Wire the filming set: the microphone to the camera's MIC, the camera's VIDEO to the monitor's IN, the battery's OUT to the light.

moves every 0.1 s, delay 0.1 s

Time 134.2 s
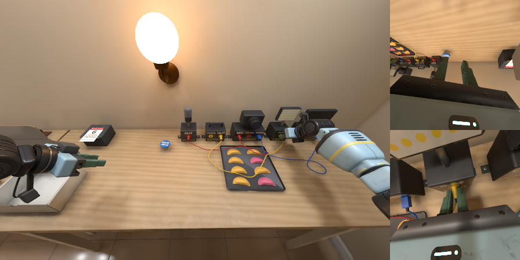C541 R626630382499582558600500502011e622579274 L419594318529579554412500547032e356548229 E500541

R500500508
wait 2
R500500510
R500500511
hold
R500500511
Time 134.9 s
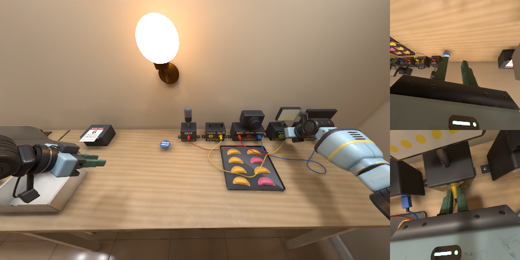C541 R626630382499582557600500501011e621579275 L419594318529579554412500547032e356548229 E500541

hold
hold
R500500505
R500500500
R500500499
hold
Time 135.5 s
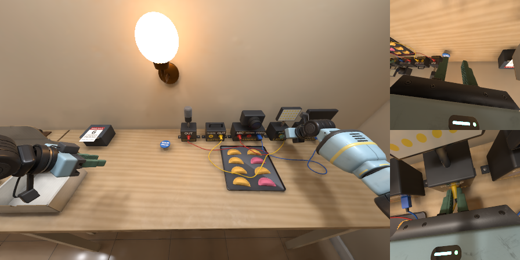C541 R626630381499581559600500501011e623579271 L419594318529579554412500547032e356548228 E500541

hold
hold
R500500499500500500521
hold
hold
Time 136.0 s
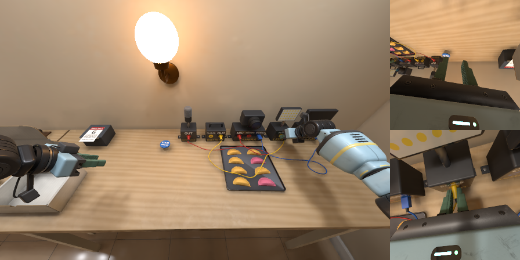C541 R625630381499581559600500501025e623579271 L419595318529579554412500547032e356548228 E500541

hold
R500498499
R500491494
R500481488e516490487
R498470481500499500500
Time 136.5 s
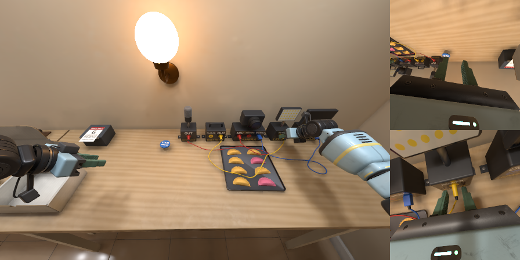C541 R626626378500581559600500501032e626577268 L419595318529579554412500547032e356548228 E500541

R495464477500498500500
R485469470500495500500
R475478463500491500500
R470482460501489501500
R468483460501489501500
